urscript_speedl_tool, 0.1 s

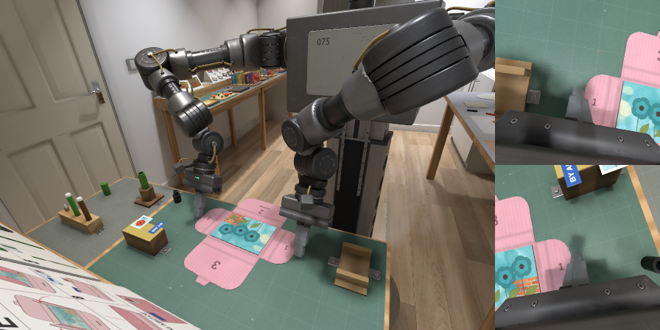R -182 449 583, -23 91 -36, -85 0 53, 0. L 84 449 416, -22 91 -36, -85 0 53, 0. Camera 1265, -4 46 89, 100 8 0

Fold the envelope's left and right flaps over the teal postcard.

speedl(in_tool([0.004, -0.015, 0.001, 0.00, 0.00, 0.00]), a=5) # right
rq_move(254) # right
speedl(in_tool([0.002, 0.019, -0.001, 0.00, 0.00, 0.00]), a=5) # left
rq_move(254) # left
